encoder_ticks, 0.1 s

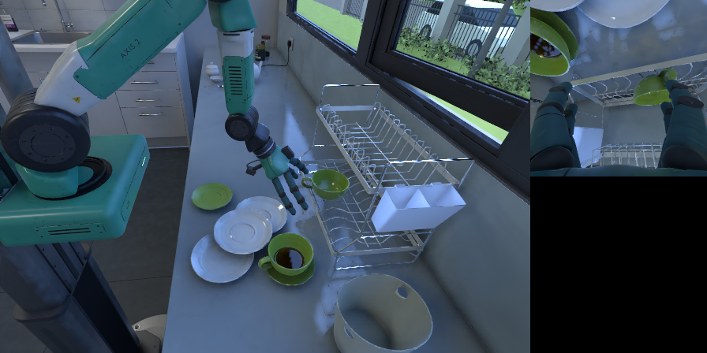R joints -21 47 129 -144 36 90, 557 93 149, 61 -14 -78, 26 96 3, 126, tips 19 -74 147, 18 74 147, -18 74 147, -18 -74 147. Torso joints 897. Camera 364 -480 648, 13 78 -61, 99 -14 4
1814,2586,3519,411,2458,3067,126,19,-74,147,18,74,147,-18,74,147,-18,-74,147,897

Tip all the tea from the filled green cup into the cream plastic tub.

1876,2589,3582,354,2499,3112,126,19,-74,146,18,74,147,-18,74,147,-18,-75,146,897
